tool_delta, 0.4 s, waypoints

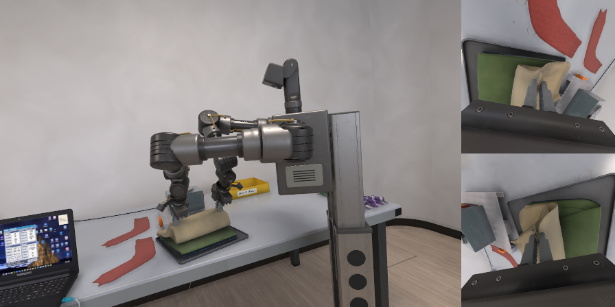R -104 409 1256, -28 86 42, 48 50 -72, 7. L -288 409 1134, -28 86 42, -48 -50 72, 7. Base. Camera 545, -1 12 99, 99 11 0

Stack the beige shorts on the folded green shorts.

R500549519502499500499 L500451520498501500499 B500500500
